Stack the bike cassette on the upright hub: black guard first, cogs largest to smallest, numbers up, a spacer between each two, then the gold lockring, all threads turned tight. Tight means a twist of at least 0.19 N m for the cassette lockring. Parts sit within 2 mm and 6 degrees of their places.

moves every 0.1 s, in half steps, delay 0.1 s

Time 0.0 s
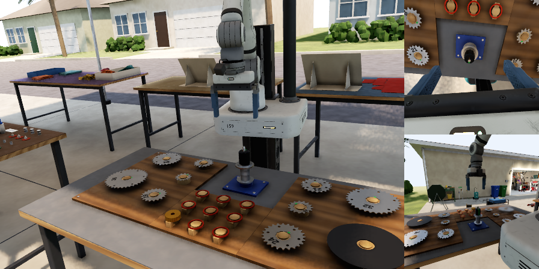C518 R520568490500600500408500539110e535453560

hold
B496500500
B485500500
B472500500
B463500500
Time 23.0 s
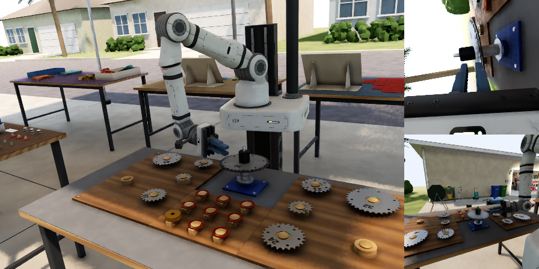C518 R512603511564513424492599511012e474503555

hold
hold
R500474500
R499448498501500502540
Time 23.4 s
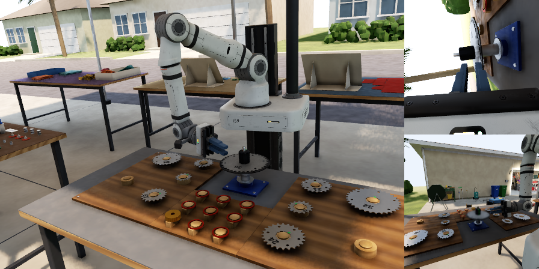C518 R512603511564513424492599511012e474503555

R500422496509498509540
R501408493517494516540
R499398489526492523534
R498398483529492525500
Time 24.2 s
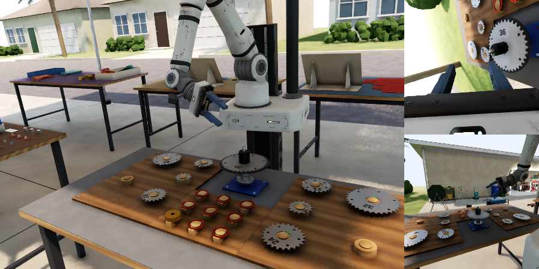C518 R512572507562544435470590532057e510462573

R493434427529494530500
R493454413527492531500
R493492404527492529500
R493530404527492529500
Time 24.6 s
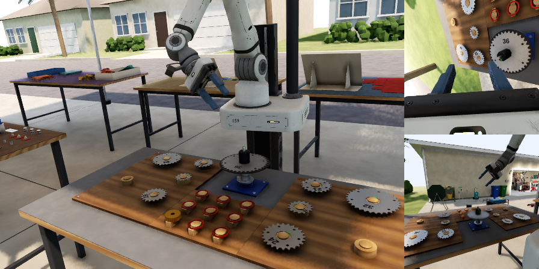C518 R511556493552571452448571548057e524456576

R492566416527494529500
R491584432526494532500
R492598450526494532500
R493606461526492532500
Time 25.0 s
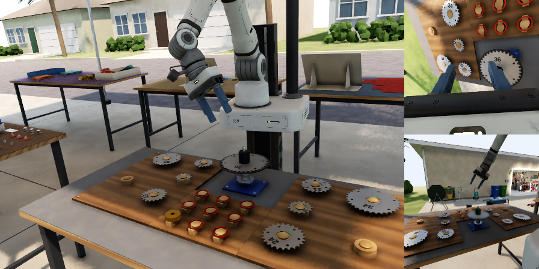C518 R509566476537588469433548556057e523462561

R493610470526492532500
R492612477524492533500
R492612484522492534500
R493612490521492532500
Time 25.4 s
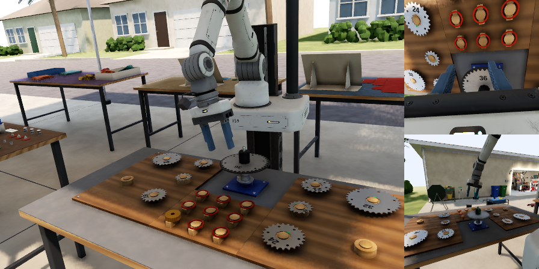C518 R507588469517598488422521558057e523474544

R495608494517494523500
R495602496510498515500
R497582499
R500562500
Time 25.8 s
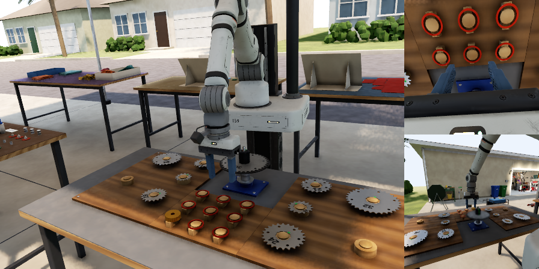C518 R506610467501600500417501556057e524487530

R501532502
hold
hold
R500498500
